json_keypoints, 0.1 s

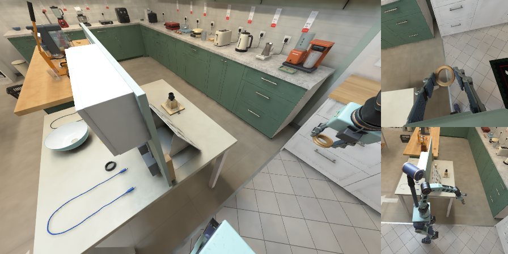R 538 72 301, 51 2 -86, 0 -100 -2, 55. Base. Head 48 47. Camera -29 193 670, 46 51 -73, 74 -67 0
{"arm": {"points": [477.0, 70.0, 404.4, 537.6, 109.7, 301.6, 537.6, 34.5, 300.2]}, "base": [0.0, 0.0, 0.000], "head": [0.837, 0.821]}

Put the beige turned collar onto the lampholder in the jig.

{"arm": {"points": [479.3, 71.2, 403.5, 539.5, 106.3, 300.2, 539.5, 39.6, 299.1]}, "base": [30.7, 7.6, 0.049], "head": [0.835, 0.821]}
